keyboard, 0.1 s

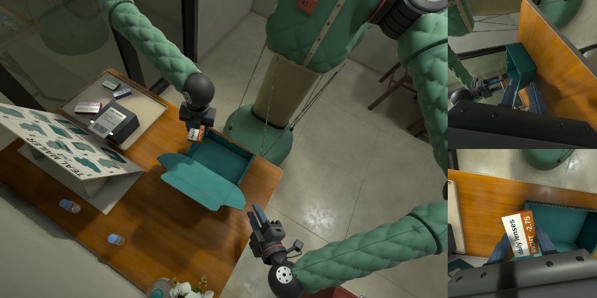R -10 690 420, 0 100 0, 98 0 -17, 50. L 182 705 142, -23 43 87, -30 82 -48, 26. Base. Camera 1565, 11 89 45, 99 -12 0

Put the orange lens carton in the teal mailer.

R> d19 s14 e3 x4
